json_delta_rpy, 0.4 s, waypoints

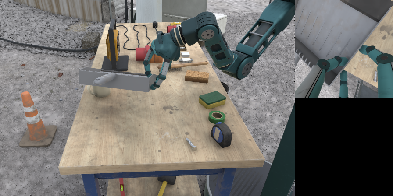R 302 549 193, 31 31 -90, -82 -39 -42, 46, tips 0 2 148, 42 24 156, -38 22 154. Camera -202 1105 598, 57 -61 -55, -73 -68 -1

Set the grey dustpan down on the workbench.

{"arm": {"position": {"x": -73.8, "y": -7.3, "z": -69.0}, "rotation": {"roll": -12.6, "pitch": 0.3, "yaw": -4.0}, "thumb": {"thumb_x": 0.0, "thumb_y": 12.7, "thumb_z": -10.6}, "index": {"index_x": -8.1, "index_y": -4.0, "index_z": -0.6}, "middle": {"middle_x": 4.9, "middle_y": -2.8, "middle_z": -0.6}}}
